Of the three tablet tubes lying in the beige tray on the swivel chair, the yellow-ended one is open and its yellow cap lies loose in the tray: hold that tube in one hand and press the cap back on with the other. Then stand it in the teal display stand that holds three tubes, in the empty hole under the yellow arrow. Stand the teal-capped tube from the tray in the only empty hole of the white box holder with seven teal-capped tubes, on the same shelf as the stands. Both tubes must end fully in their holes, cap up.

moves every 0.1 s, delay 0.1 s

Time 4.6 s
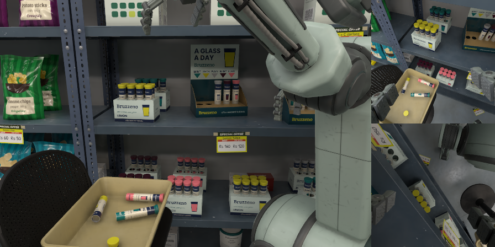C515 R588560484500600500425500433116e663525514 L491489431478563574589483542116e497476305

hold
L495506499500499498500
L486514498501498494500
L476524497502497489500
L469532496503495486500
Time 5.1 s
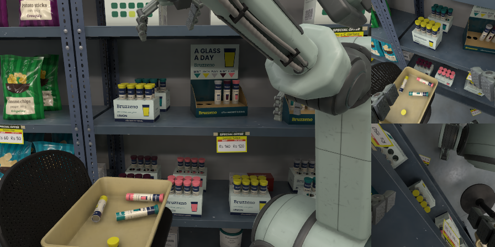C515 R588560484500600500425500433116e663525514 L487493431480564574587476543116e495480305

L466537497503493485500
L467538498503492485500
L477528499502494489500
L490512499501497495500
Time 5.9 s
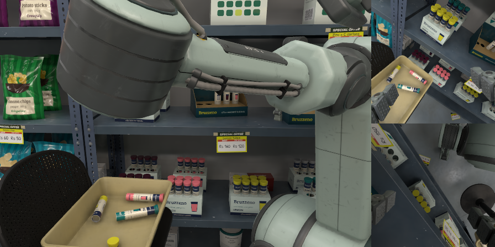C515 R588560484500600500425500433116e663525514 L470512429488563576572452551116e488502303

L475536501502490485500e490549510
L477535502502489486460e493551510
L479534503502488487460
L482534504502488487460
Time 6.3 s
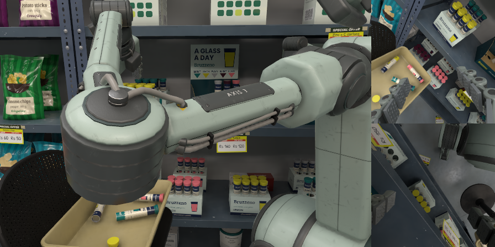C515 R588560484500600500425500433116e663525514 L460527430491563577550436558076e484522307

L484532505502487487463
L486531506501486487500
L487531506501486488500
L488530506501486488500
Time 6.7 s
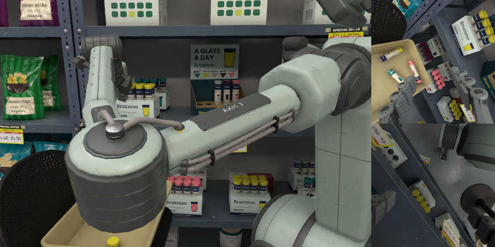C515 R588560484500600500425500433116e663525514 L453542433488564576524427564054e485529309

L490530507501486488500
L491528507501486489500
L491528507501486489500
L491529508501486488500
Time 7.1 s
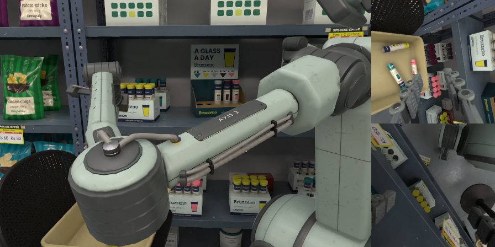C515 R588560484500600500425500433116e663525514 L448555436483565574496424565039e484535311

L491529508500486488500
L491529507500486488500
L491529507501486489500
L491529507501486489500
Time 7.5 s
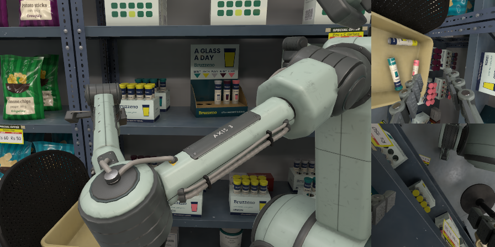C515 R588560484500600500425500433116e663525514 L444568439480568571468427561039e484544317

L491529507501486488500
L491529507500486488500
L492529507500486488500
L492529508501486489500
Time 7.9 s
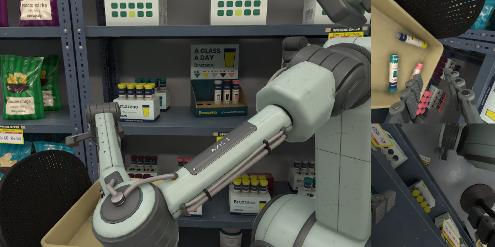C515 R588560484500600500425500433116e663525514 L440581443478571567443435551039e485553323

L491529508501485489500
L491529507501485488500
L491529507501486488500
L492529507500486489500
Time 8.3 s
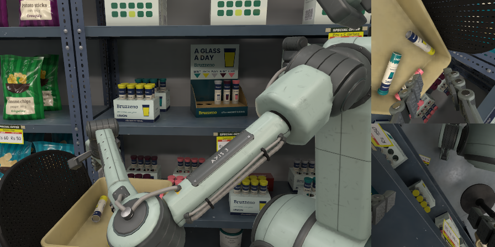C515 R588560484500600500425500433116e663525514 L436594446477574563423447534039e487562331

L492529507500486489500
L491529507501486489500
L491529507501486489500
L491528508501486488500
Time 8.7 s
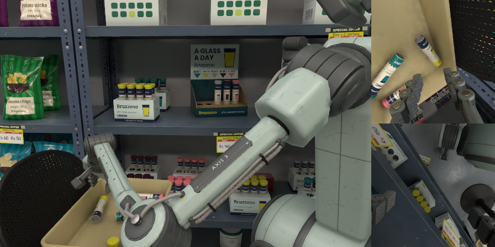C515 R588560484500600500425500433116e663525514 L432607449478578559409462516039e489569339

L492527508501486489500
L493526506500487490500
L494520505500490492500
L496513503500494495500
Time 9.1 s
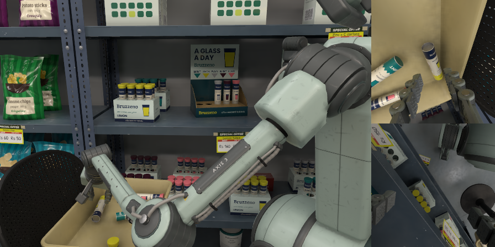C515 R588560484500600500425500433116e663525514 L429619452480581555403478497039e491574348

L498506501500497498500
hold
hold
hold
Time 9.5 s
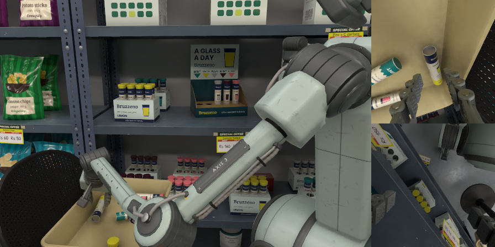C515 R588560484500600500425500433116e663525514 L428621453480581555402481493039e491575351

L499504508
L498509517
L498513524
L497516526500501500500
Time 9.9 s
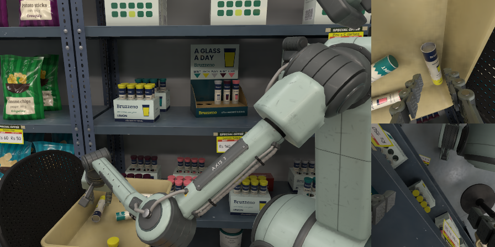C515 R588560484500600500425500433116e663525514 L428624458480582554402481493039e491575355

L496519520
L496520512
L497517506
L498512503500500501481
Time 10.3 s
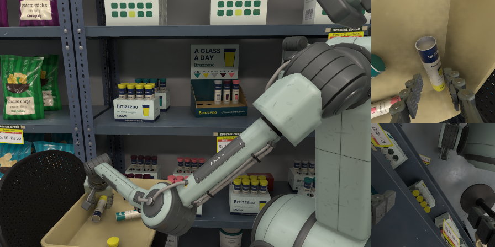C515 R588560484500600500425500433116e663525514 L426632466481582555402481494039e492575366

L498507501
hold
L500502500
hold
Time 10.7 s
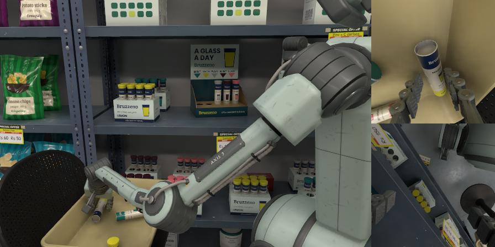C515 R588560484500600500425500433116e663525514 L425635466480581555402481494038e492576368

hold
hold
hold
hold
R497499496500502496500e486496505 L502489498500500500490
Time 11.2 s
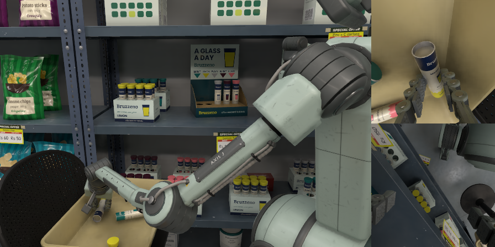C515 R588560484500600500425500433116e663525514 L425635466480581555402480494027e492576368

R493498491501505492500e469491510 L505475497
R489497486501508489500e456489512 L507460496
R486497483501510487500e448488511 L509453495500502501500
R483497480501511486500e443481507 L508455497500507505500
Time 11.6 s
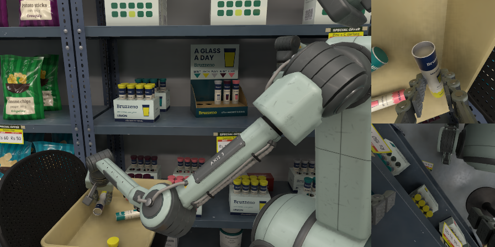C515 R585560480511599500421509439116e651522517 L428625465480581555402480494026e491575363

R480498477500512486500e446474504 L506462501499511508500
R474500473498513489500e450470499 L504475505499514510500e495494498
R468503469497515493500e453468495 L503485506499515511500e495493497
R464506466497517497500e457476492 L503490507499514512500e494493496
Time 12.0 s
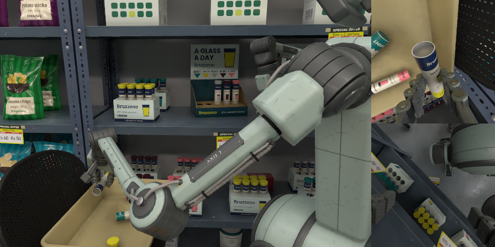C515 R576559470531595496415526454116e627511519 L430609465479580556405469508026e488572359

R460508466497518500500e461490491 L501490507499514512500
R459510468498519502500 L501491507498515511500
R459511471499519502500 L502491506498514511500
R461511473499518502500 L502490506499514512500
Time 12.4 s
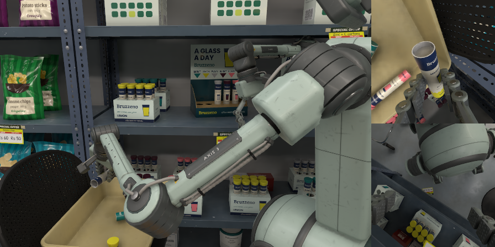C515 R559562455532594485407528478116e608505515 L431605468478577559417453530026e486569358

R462512475499519503500 L501490506499514512500
R463513479499519503500 L502491507498514511500
R464514481498519502500 L503492507498514511500
R465515483498519502500e482516491 L503493506498514512500
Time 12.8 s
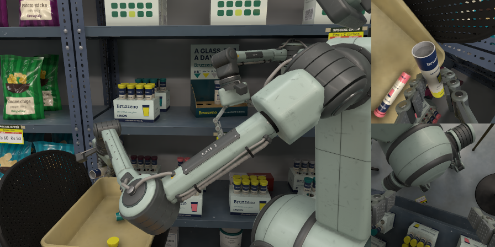C515 R542568445525594477404527506116e594508510 L432601471477575562435441547026e484567357

R466516485498519502500 L503492506498514512500
R466516487498518503500 L502492506498514511500
R466517489498518505500 L503493506498515511500
R467517490498519506500 L503493506498515512500
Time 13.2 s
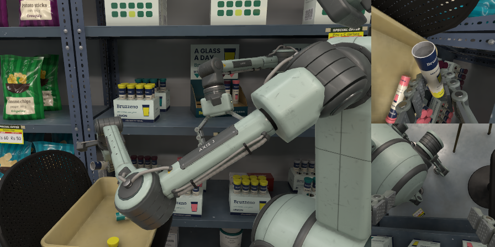C515 R527574438517594469409527532116e586514505 L433598474478573565458433561026e482564357

R467517492498519506500 L503493507498514512500
R466518493497518507500 L503494506498514511500
R465519493497517508500 L503495506498514511500
R463520494498517510500 L503495506498514511500
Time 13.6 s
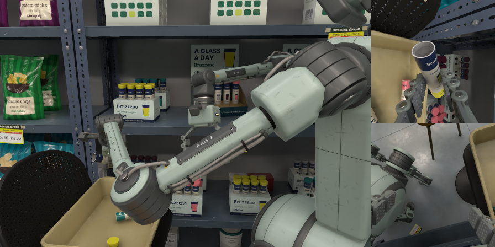C515 R512582434500594465420521556116e583519503 L435595476480571567485430570026e481562358

R461522494499516511500 L503495506498514511500
R459523495500515513500 L503496505498515511500
R458524494500514514500 L503496505498515511500
R457527496498513515500 L503496505498515511500
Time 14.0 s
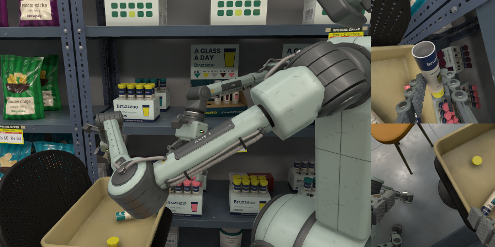C515 R495592431478592466433511574116e579525499 L436593479483570569514432572026e479560359

R457530498497512516460 L503496505498515511500
R459531499495510517460 L502497505498514511500
R461532500493509517460 L502497504499514511500
R464532501493508517460 L503498505499515511500
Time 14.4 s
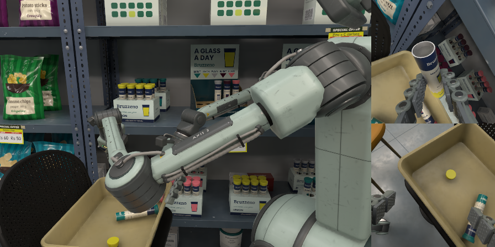C515 R477605430454583468446502584114e575536493 L437591481486570570541439568026e478558360

R468530502493506516460 L502498504499515510500
R476523502494504512461 L503498504499516510500
R484516502496503509500e501518489 L502499503499516510500
R491508502498502506500 L502499503499515510500
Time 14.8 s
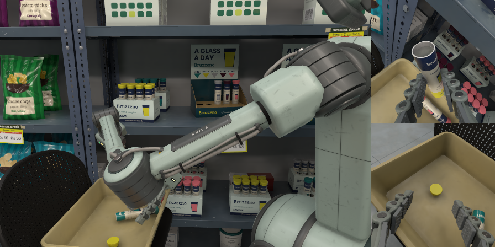C515 R463618430435568466453501589062e576551486 L438591483492569572565449557026e477556362

L502499503500515510500
L501500503500516510500
L501500502501516510500
L501499502501516509500
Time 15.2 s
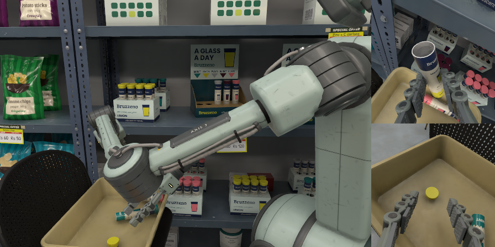C515 R461620430431564466455500589052e576553485 L439591485499569572583461539026e477555364

L500499501502516509500
L499499501503516509500
L499499500503516509500
L499498500503516509500
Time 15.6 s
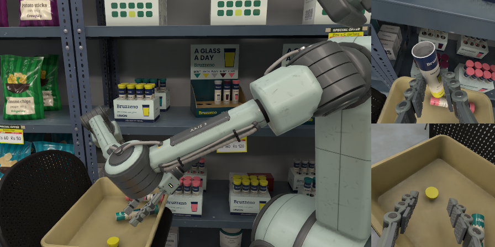C515 R461620430431564466455500589052e576553485 L439590485507567574595472516026e477555366

L498498500505515509500
L497497500506515508500
L497496500507515508500
L496493501508514508500
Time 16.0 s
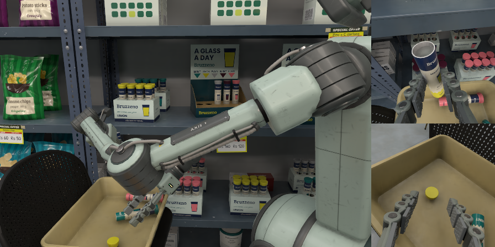C515 R461620430431564466455500589052e576553485 L438590485517563575598485491026e477554369

L496493500508512508500
L496494500506509506500
L497496500504506504500
L499498500502503502500
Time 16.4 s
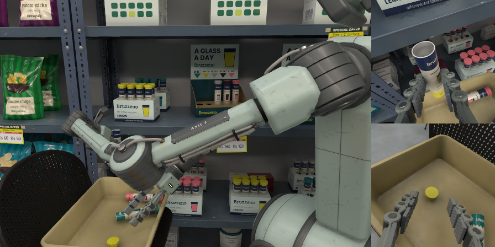C515 R461620430431564466455500589052e576553485 L437587485524557578596498472026e477554373

hold
hold
R494506497
R488513493
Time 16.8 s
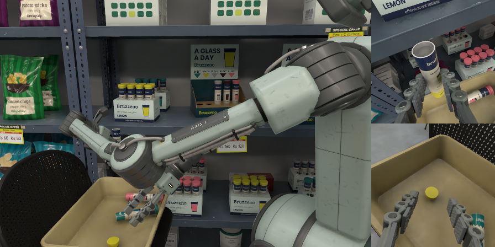C515 R461620430431564466455500589052e576553485 L436586485526556579595500469026e477554373

R483520490
R480524490500501499500 L499499500
R481524491
R484522492
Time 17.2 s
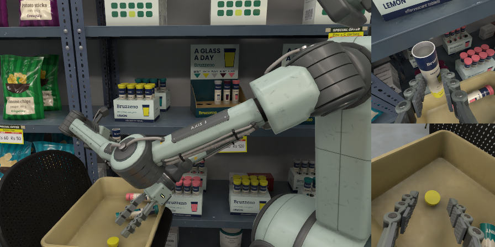C515 R454628426432564465455500589052e570556474 L436586485525556579595500469026e477554373

R488517495
R493512496500500500473
R497511499
R499510499500500502500
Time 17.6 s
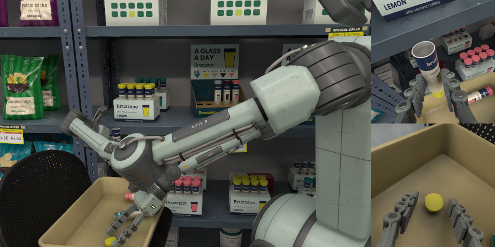C515 R448634424433566466455501589052e566560461 L436586485525556579595500469026e477554374

hold
hold
hold
L500500500
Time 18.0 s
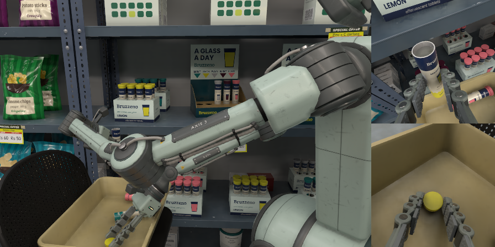C515 R448635424434567466455501589033e565560458 L436586485526556579595500469026e477554374

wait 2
R501504500499501504490
hold
R502505500499501503500
hold
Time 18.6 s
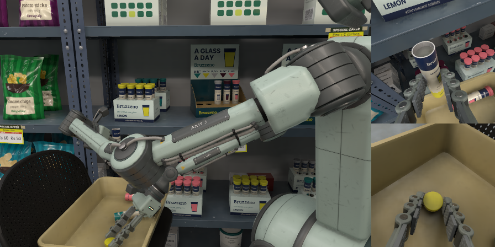C515 R447635424434567466455501589033e565560458 L436586485526556579595500469026e477554373

hold
R503493501
R504481504
R506468511499501502500
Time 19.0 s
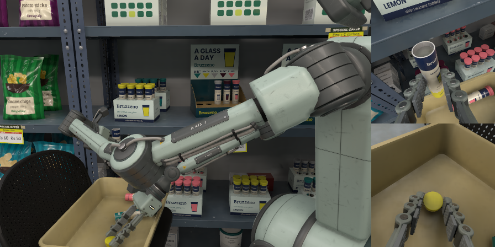C515 R448633424432565466456500590032e565560461 L436586485526556579595500469026e477554373

R507460518500502500500
R508460526500503499500
R508462532500503499500
R508464535500503499500
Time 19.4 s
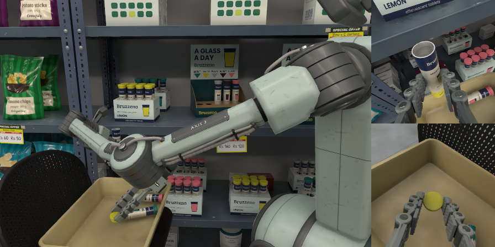C515 R451617433430564469459500591032e568550478 L436586485526556579595500469026e477554373

R507465535500503499500
R507465536500504499500
R507465536500504499500
R507465536500504499500e513476522
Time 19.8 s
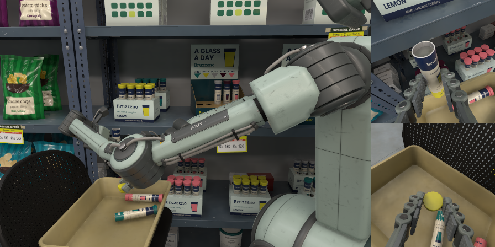C515 R454601449429565473464500593032e575540491 L436586485526556579595500469026e477554373

R507466536500504499500e514477520
R505466535500503500500e514480517
R502467535500503500500
R498468535500504499500
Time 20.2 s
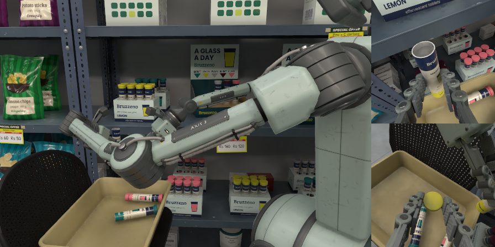C515 R457586464428565477469501595032e581530500 L436586485526556579595500469026e477554373

R494469534500504499500
R490472531500504500500
R487473531500504500500
R485474529500503500500
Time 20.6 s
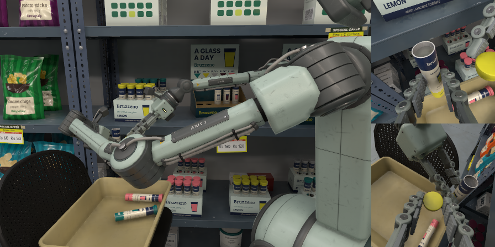C515 R454572479428566481475501597032e583524502 L436586485526556579595500469026e477554373

R484476527501503500500
R487482521501503500500
R491488514
R495494508500502500500
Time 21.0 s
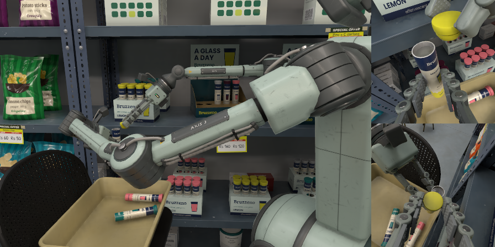C515 R448563490427567483479501598032e578521499 L436586485526556579595500469026e477554373

hold
hold
hold
R492500498
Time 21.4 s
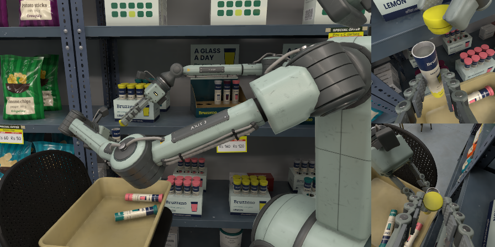C515 R447562491427567484480501598032e577520498 L436586485526556579595500469026e477554373

R484500496501500500500
R483503496
R488505498501500500500
R494504499
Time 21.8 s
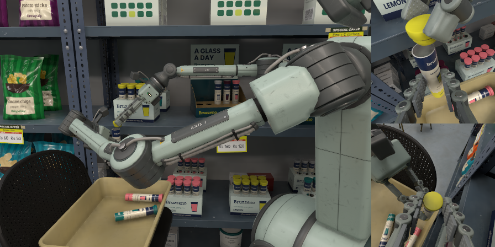C515 R442563490428567485480501598032e571520493 L436586485526556579595500469026e477554373

hold
hold
hold
R501501500
R501503500
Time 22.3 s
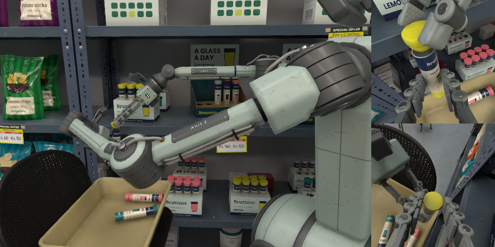C515 R441564489427567485480500598032e570521491 L436586485526556579595500469026e477554373

R500505500
R500507500
R500509500
R501512500
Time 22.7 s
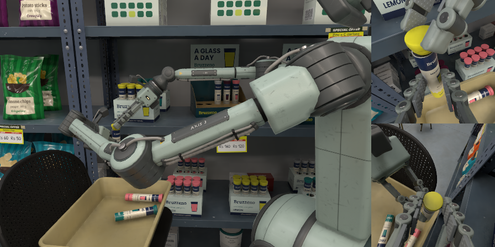C515 R441566489427567485480500598032e570522491 L436587485525556579595500469026e477554373

R500515501499500500500
R500518501499500499500 L500494501502501500500
R501520501
R502520501500500498500
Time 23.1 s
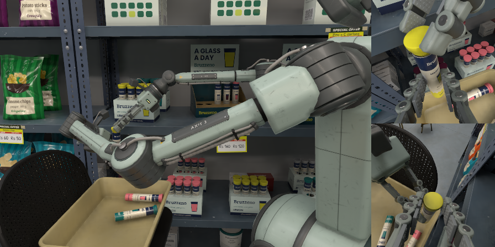C515 R440569490426566484480501598033e570524491 L436589485526558577595499469026e477554374

R502518501
hold
hold
R503516499
